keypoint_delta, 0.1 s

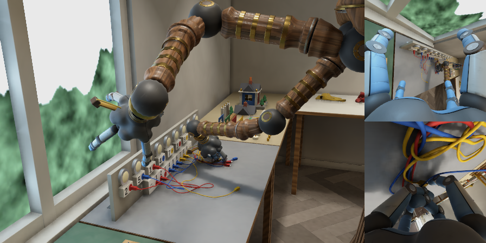R 185 729 1716, 49 76 42, 57 -65 50, 0, tips 0 18 153, 22 0 179, 0 -24 110, -22 0 179. L -170 308 955, -33 51 79, -47 -82 33, 195, tips 0 110 179, 110 0 179, 0 -110 179, -110 0 179. Base. Camera 747, -1 29 96, 100 3 0

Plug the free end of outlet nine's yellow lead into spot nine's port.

R493500493499501500499501500t500504495i500500500m500498504r500500499 L500500500 B500500500
